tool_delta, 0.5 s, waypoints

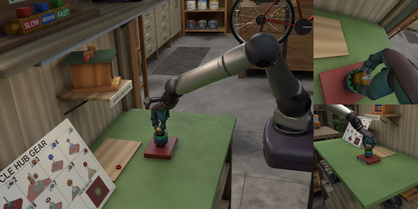R -30 667 1273, 0 100 0, -47 0 88, 28, tips 15 25 125, 24 68 126, 6 69 125, -10 40 66, -21 39 60. Base. Camera 770, -3 40 91, 100 7 0

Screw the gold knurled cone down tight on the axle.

R500500500500500500481t501523493i498487497m500489497r500500497l500500497 B500500500
